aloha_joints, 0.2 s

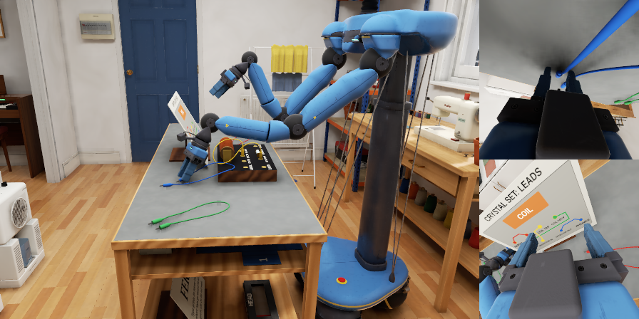R joints 0 34 120 0 -109 22, 645 -215 270, 71 0 -70, -27 -93 -27, 94. L joints -3 44 55 -12 -72 -155, 781 224 20, 47 18 -87, -36 93 -1, 32. Torso joints 589. Base. Camera 701 1490 493, -10 -95 -31, -100 10 1
[-0.051, 0.769, 0.968, -0.212, -1.259, -2.701, 0.34, -0.002, 0.602, 2.098, -0.004, -1.903, 0.389, 1.00, 0.589, 0.000, 0.000, 0.000]

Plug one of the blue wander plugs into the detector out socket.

[-0.051, 0.769, 0.969, -0.215, -1.261, -2.703, 0.00, -0.002, 0.602, 2.098, -0.003, -1.903, 0.389, 1.00, 0.589, 0.000, 0.000, 0.000]
